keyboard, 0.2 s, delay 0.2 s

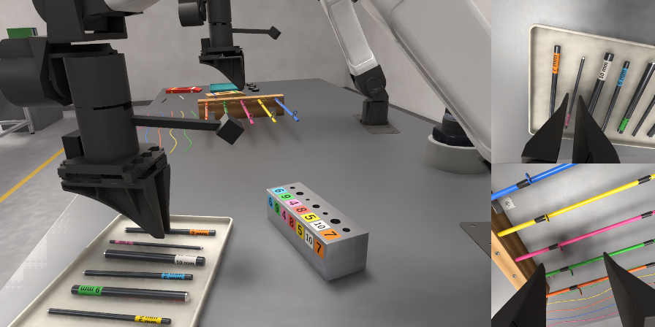R -15 123 899, 1 100 -4, -4 -4 -100, 75. L -109 208 354, 0 100 0, -19 0 -98, 13. Camera 1039, -2 36 93, 100 5 0

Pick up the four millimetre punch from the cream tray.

L> f2
